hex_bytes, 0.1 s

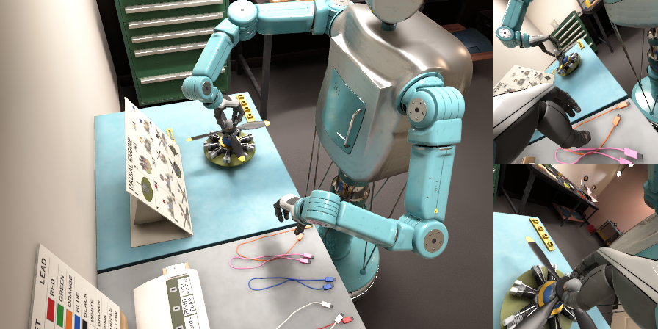R -49 817 980, 3 100 1, 81 -4 59, 29, tips 15 25 124, 21 69 125, 4 69 125. L 135 849 592, 0 100 0, 53 0 -85, 40, tips 15 -19 124, 21 -74 126, 4 -74 125. Base. Camera 962, 1 72 69, 100 -2 0

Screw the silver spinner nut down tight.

7F97FB7FB803806762B2B800800800800800800800800800800800800800800800953800800800800800800800800800800800800
